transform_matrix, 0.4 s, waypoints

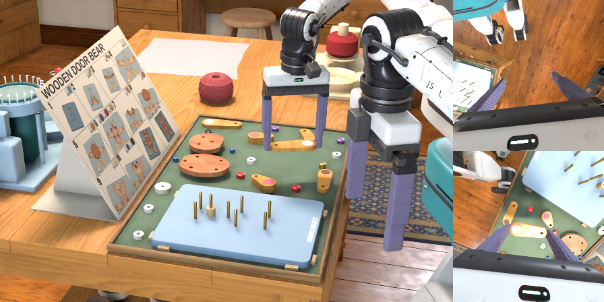R 302 -360 899, 0 -1 -100, 100 -8 0, 100. L 357 178 1053, 0 0 -100, 0 100 0, 128. Camera 749 1000 1601, -19 -87 -45, -98 21 1
right matrix: 0.078 0.997 -0.003 0.302 0.997 -0.078 -0.006 -0.360 -0.006 -0.002 -1.000 0.899; gripper: 0.100
left matrix: -1.000 -0.001 0.000 0.357 -0.001 1.000 0.002 0.178 0.000 0.002 -1.000 1.053; gripper: 0.128

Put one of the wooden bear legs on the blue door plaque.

right matrix: 0.494 0.869 0.004 0.345 0.869 -0.494 0.003 -0.254 0.004 0.002 -1.000 0.899; gripper: 0.087
left matrix: -1.000 -0.001 -0.001 0.357 -0.001 1.000 0.000 0.179 0.001 0.000 -1.000 1.053
